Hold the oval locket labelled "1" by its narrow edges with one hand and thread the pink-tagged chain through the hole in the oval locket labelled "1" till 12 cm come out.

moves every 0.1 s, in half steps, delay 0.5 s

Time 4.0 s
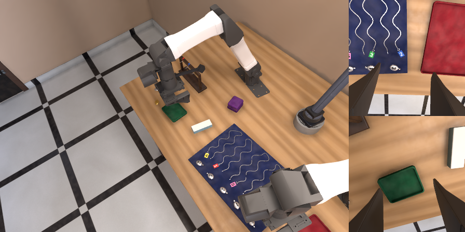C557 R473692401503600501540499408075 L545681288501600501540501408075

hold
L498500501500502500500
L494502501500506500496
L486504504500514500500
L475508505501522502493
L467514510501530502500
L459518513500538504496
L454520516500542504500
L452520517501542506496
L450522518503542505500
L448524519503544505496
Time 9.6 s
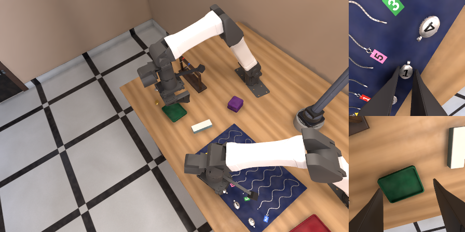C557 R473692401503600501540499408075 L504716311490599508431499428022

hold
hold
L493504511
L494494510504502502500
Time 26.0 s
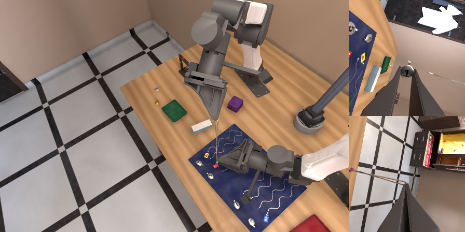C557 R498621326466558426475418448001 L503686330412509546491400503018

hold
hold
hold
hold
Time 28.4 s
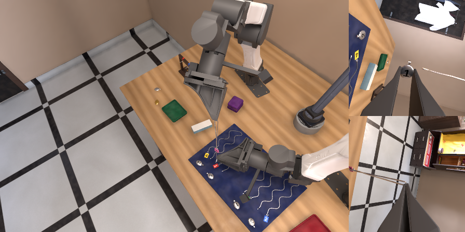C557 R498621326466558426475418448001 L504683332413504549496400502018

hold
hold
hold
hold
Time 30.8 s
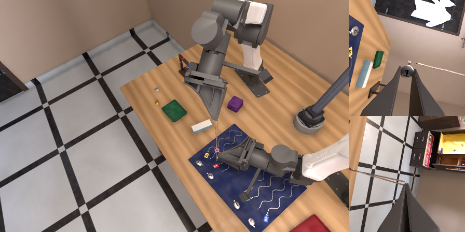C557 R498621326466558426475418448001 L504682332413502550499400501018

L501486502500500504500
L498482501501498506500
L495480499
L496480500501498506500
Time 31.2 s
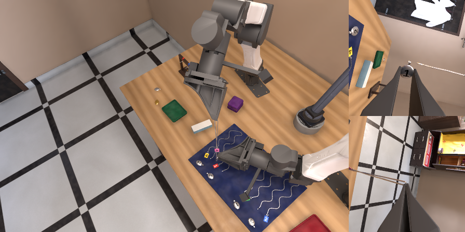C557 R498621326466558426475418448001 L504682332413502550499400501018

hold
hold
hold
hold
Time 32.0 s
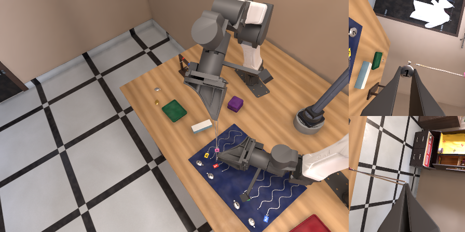C557 R498621326466558426475418448001 L504681332413501548499400501018

hold
hold
hold
hold
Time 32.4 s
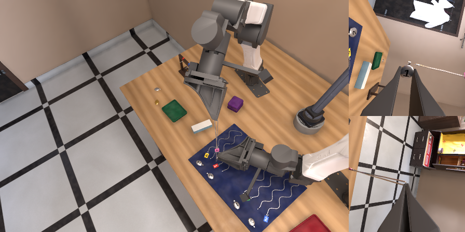C557 R498621326466558426475418448001 L504681332413501548499400501018

hold
hold
hold
hold
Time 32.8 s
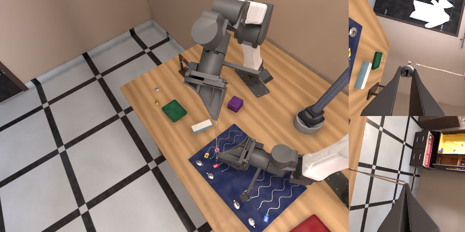C557 R498621326466558426475418448001 L504681332413501548499400501018

L497480502501500506500
L497478502
L497476502502500508500
L497474502503500510500
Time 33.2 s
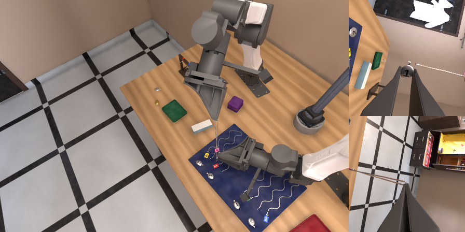C557 R498621326466558426475418448001 L504681332413501548499400501018

L498470504
L498468504504500511500
L498468504504500511500
L498466504503500512500
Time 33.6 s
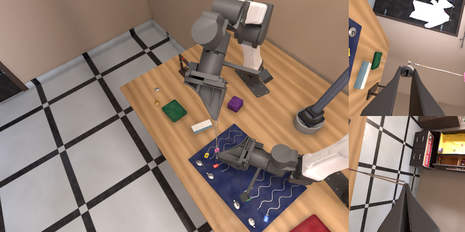C557 R498621326466558426475418448001 L504681332412501548500400501018

L498470504503500510500
L499474503503500510500
L499476503
hold
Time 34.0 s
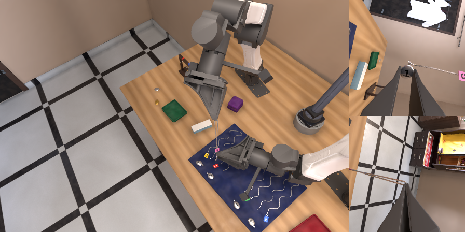C557 R498621326466558426475418448001 L504678332413497548503400500018

hold
hold
hold
hold
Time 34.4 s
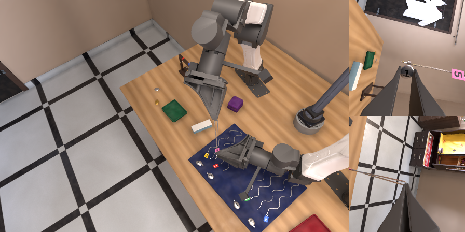C557 R498621326466558426475418448001 L504676332413494548506400499018

hold
hold
hold
hold
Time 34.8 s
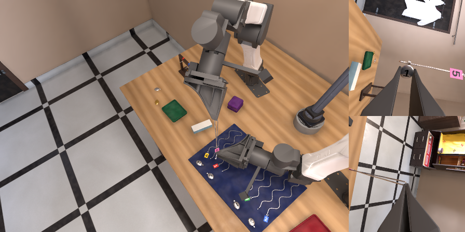C557 R498621326466558426475418448001 L504676332413494548506400499018

R499500503
R498504504
R496514505
R494518506
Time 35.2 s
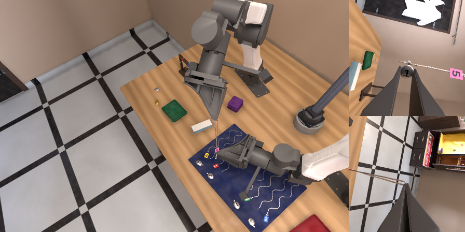C557 R498621326466558426475418448001 L504676332413494548506400499018

R492522510
R490522511
R491528512
R493530511
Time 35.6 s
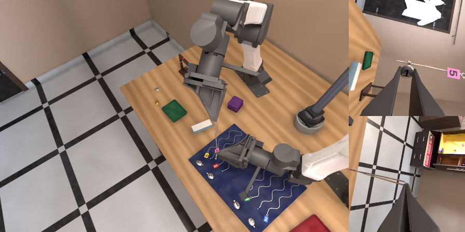C557 R498623326466558426475419447001 L504676332413494548506400499018

R493534509
R495532508
R498532508
R499532510
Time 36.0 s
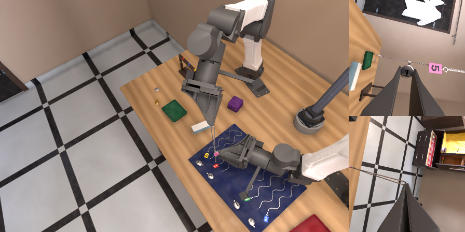C557 R496629327466559427475419447001 L504676332413494548506400499018

R501532509
R501532506
R504530502
R504528502
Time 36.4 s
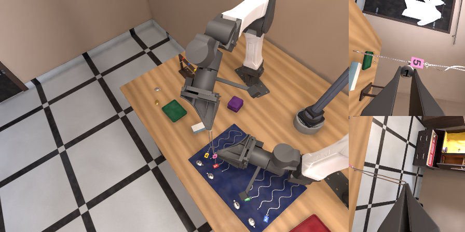C557 R494637328466558426475419447001 L504676332413494548506400499018

R502526503
R503522505
R504514502
R504504502
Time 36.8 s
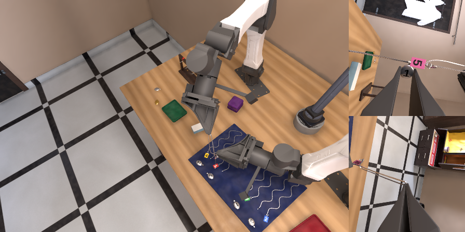C557 R494645328466559426475419447001 L504676332413494548506400499018

hold
hold
R504492502
hold
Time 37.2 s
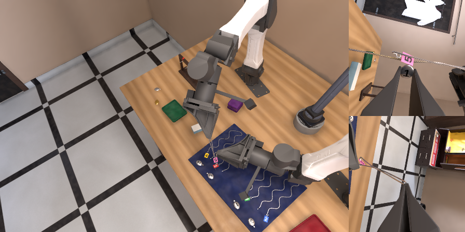C557 R494651328466559426475419447001 L504676332413494548506400499018

hold
hold
hold
hold
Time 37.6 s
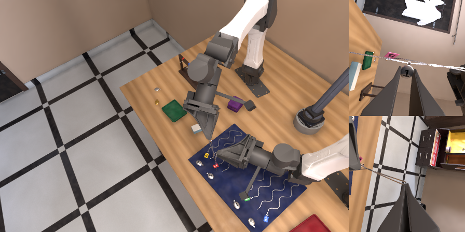C557 R494652328466559426475419447001 L504676332413494548506400499018

hold
hold
hold
hold
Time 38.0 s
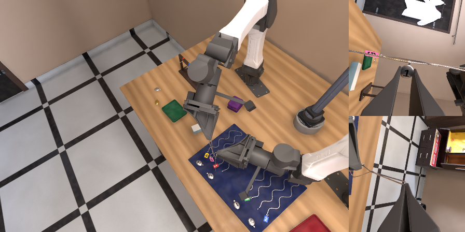C557 R494652328466559427475419447001 L504676332413494548506400499018

hold
hold
hold
hold
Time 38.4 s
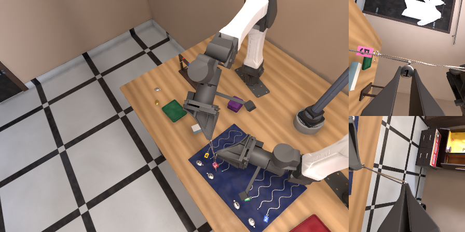C557 R494652328466559427475419447001 L504676332413494548506400499018

hold
hold
R506486499497496502500 L500484500501500502500
R509486495497492502500 L502484496496500498500
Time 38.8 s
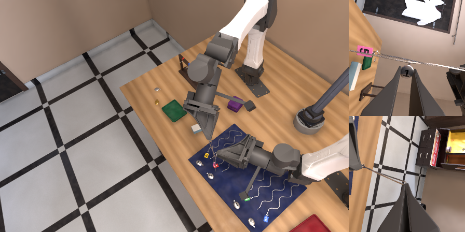C557 R494652328466559427475419447001 L504676332413494548506400499018

R512484488497486502500 L509482492492500491500
R520484479497478502500 L515482486487500482500
R523492472497472502500 L522484475481500476500
R529506471500468500500 L529488467478500471500
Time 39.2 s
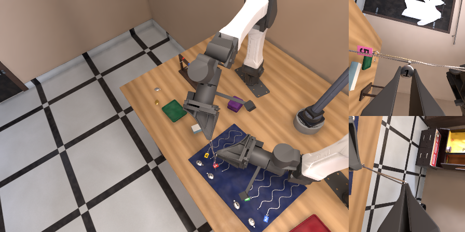C557 R495652328467559426475419447001 L504676332413494548506400499018

R533516469502468499500 L537494464476500470500
R536520467502466499500 L541502467476502470500
R537528469500466500500 L539510472474504471500
R533534473500466500500 L534514480474504471500
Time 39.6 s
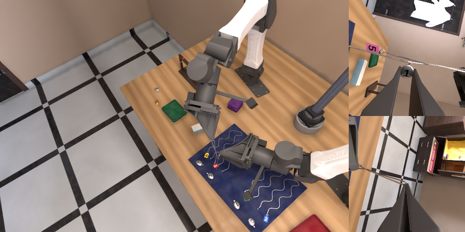C557 R497650326472557422481418447001 L506675330413505548496400504018

R528540477500466500500 L531516489474504471500
R522542478498466501500 L526518496472504472500
R520544483498466501500 L524522502472506472500
R520544486498468501500 L523524512473508474500
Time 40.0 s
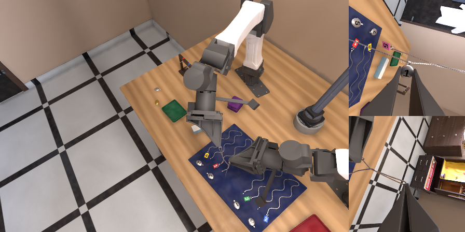C557 R503654321490557419493418443001 L514677323418534546473406521018

R519546489497468502500 L521530516473508474500
R517548493497468502500 L519536517472508472500
R516550495498468501500 L520538514469510472500
R516556500497470499500 L522538513469510472500
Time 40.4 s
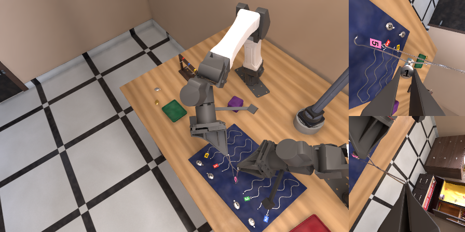C557 R507661318505558419502419442001 L519682322427554541458416535018

R515558503499470498500 L523536515470510473500
R516558507499470498500 L521536516470510473500
R515562510502470499500 L520536514470512473500
R513564511502472499500 L519538512469512472500
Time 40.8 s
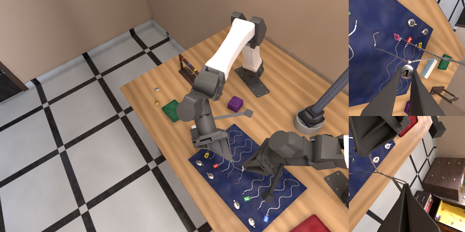C557 R511670317522558421516418444001 L523689325442574532445434552018

R511560510499476498500 L521538511469514472500
R509556511499480498500 L521538511470514473500
R512556512499486498500 L519536512470514473500
R514564515502490496500 L517536513470514473500
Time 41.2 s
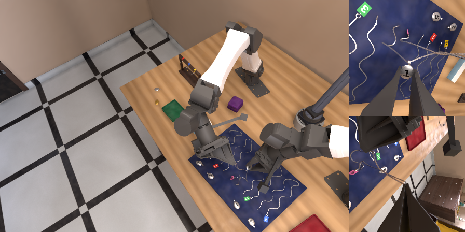C557 R514681318536558427526418449001 L528697327458588521439455565018

R515566517502494496500 L517532513474514476500
R514562515 L520532514479512480500
R514554512 L520528514486508488500
R516548511 L520526514491506493500
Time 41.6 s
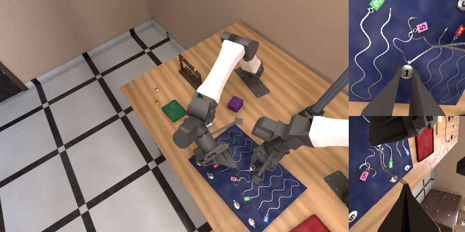C557 R516690319544557431533418453001 L532705329476597507438479576018

R519546512501498497500 L519522512
R523544512 L521526511
R522544510 L519528509
R521542508 L517526509
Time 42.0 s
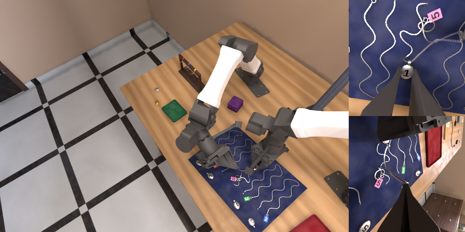C557 R519699322546558432534418453001 L536711332489599495442497582018

R517536506 L512520505
R514530504 L508514502
L505512501
R506518503
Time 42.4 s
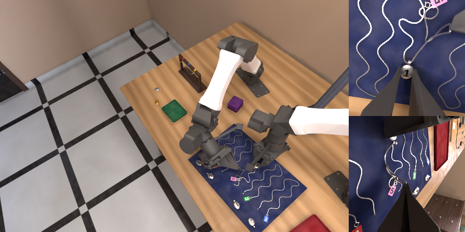C557 R521706323546558433534418453001 L538713334489599495443498582018

hold
hold
hold
R513514506 L512512505
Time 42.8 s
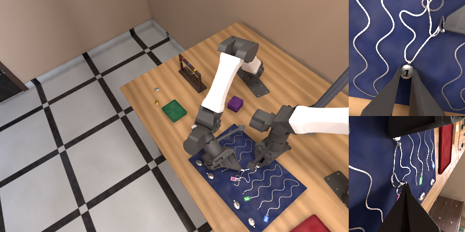C557 R523710324546557432534418454001 L540715335494600497449500586018

R519514512 L518512510
R525514518 L525512518
R526506520500500500500 L531510521501500497500
R523494515 L533510520
R517484509 L531510517502500496500
R509484504496502505500 L526510513
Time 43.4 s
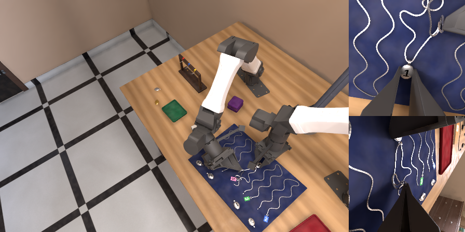C557 R523711325547557432534418454001 L540715336488599493443499582018

hold
hold
hold
R502496499499500503507
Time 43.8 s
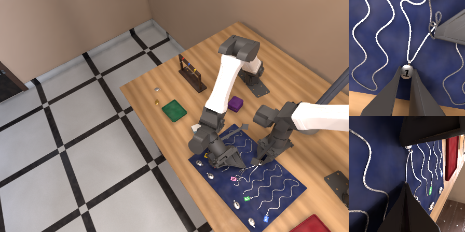C557 R528714328548558434533418452001 L543715339487599492443499582018

hold
R502494499499500503512 L516510504503502494505
hold
L515510505504500495507
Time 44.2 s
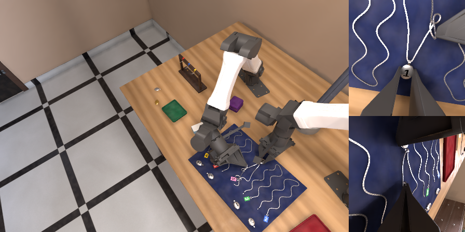C557 R528713329547557433533418453001 L544715339487599492443499582018

hold
R500494500499500503505 L512508509504502495500
R498492504 L512502509
R494486513499500503508 L512494509
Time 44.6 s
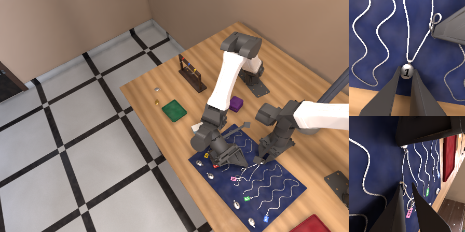C557 R528713329547557433533418453018 L544715339487599492443499582023

R486472527 L511472507
R471468545501502502509 L508450505505500497504
R460460558 L492432498508494502500
R455452566500500500509 L478430483510486506512
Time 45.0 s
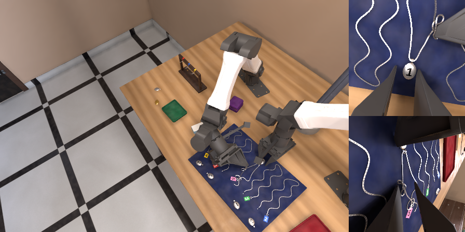C557 R528713329547557433533418453023 L544715339487599492442499582030

R453444574 L467438457512476509500
R448434577497498499508 L463446434512468512520
R444426575 L464450419513464513500
R447426571492500502503 L465450414511462514507
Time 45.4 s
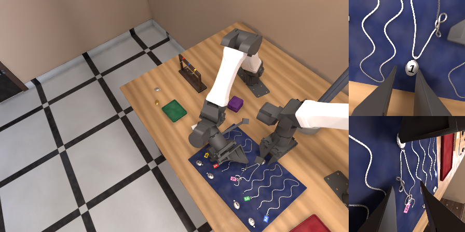C557 R525709334546558433534418453040 L545711338489599492442500581030

R458438555 L470448411512462516500
R474454539495500503500 L479452413509464515503
R485470518 L485460428508472514500
R492478507 L490474448505480509500
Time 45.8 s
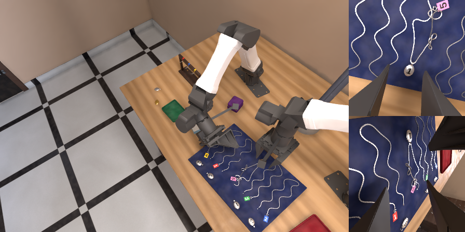C557 R517703346547559434533419451057 L540702331485599495433493574050

L494484474
L497490490
L498490497504498502500
hold
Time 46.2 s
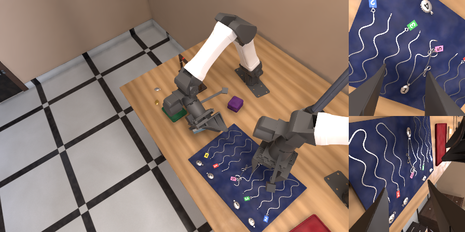C557 R510694357547558434533419452060 L535694315477597496419483556060

L497490499
hold
hold
hold
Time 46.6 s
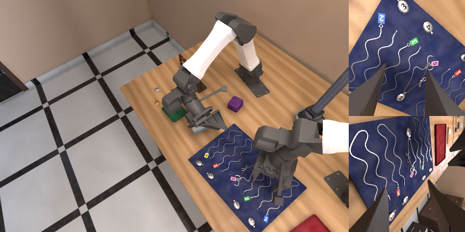C557 R509693359547558434533419452060 L534692308474597495415480549060

hold
hold
hold
hold
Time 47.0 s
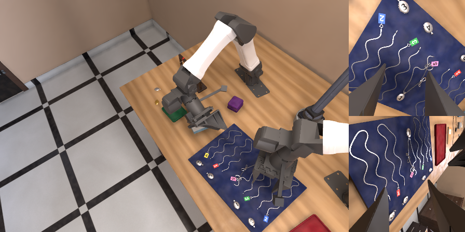C557 R509693359547558434533419452060 L534692308474597496415480548060

hold
hold
hold
hold
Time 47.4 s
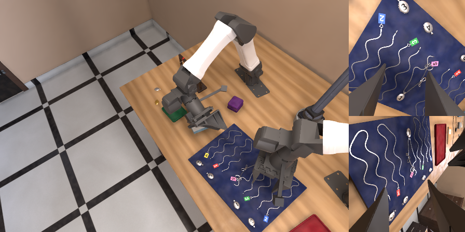C557 R509693359547558434533419452060 L534692308474597496415480548060

hold
hold
hold
hold
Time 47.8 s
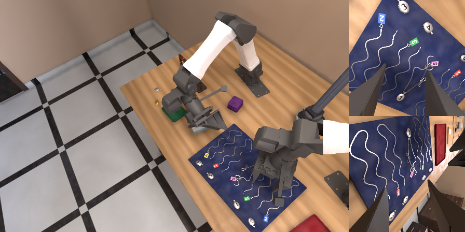C557 R509693359547558434533419452060 L534692308474597496415480548060

done
